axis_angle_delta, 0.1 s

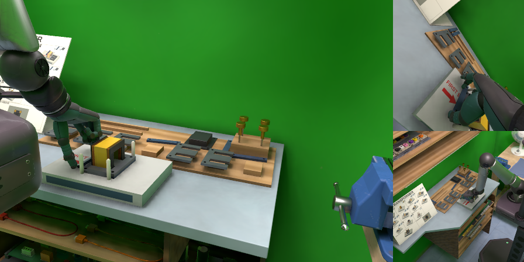R 438 98 45, 2 -23 -97, 99 17 -2, 81, tips 15 12 124, 23 120 117, 4 96 125, -10 40 66, -21 39 59. Base. Camera -103 -341 361, 89 29 -34, 33 -94 6

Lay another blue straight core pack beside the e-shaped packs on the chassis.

position: 0.1 0.2 1.4; thumb: 0.0 0.0 0.0; index: -0.1 0.0 0.0; middle: 0.0 0.0 0.0; ring: 0.0 0.0 0.0; little: 0.0 0.0 0.0
base: 0.0 0.0 0.0
